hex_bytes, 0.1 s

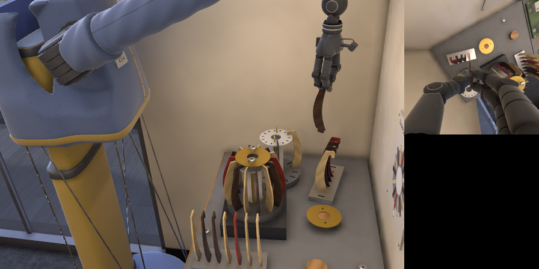R 362 600 1288, -4 100 -3, -69 -5 -72, 0, tips 0 -11 176, 15 10 177, -15 10 178. Base. Camera 1071, -5 51 86, 100 10 0

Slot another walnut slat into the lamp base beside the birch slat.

7207778E47F77E09DFFFF800800800800800800800800800800800800
